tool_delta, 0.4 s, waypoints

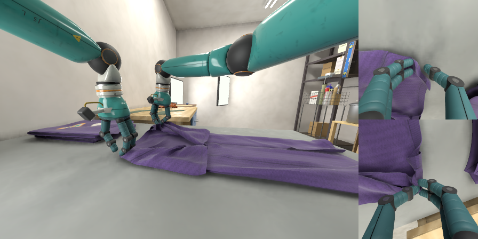R -91 113 557, -12 98 17, -88 -18 43, 0, tips 0 -6 142, 12 7 144, -12 7 144. L -173 142 328, 3 100 8, -94 0 33, 21, tips 0 20 146, 12 -18 146, -12 -18 146. Base. Head -28 10. Camera 169, 0 17 98, 100 0 0

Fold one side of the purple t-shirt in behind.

R500499500500500502500t500523486i500480490m500479489 L500506499500500501516t500509500i500490500m500491500 B500500500 E501500
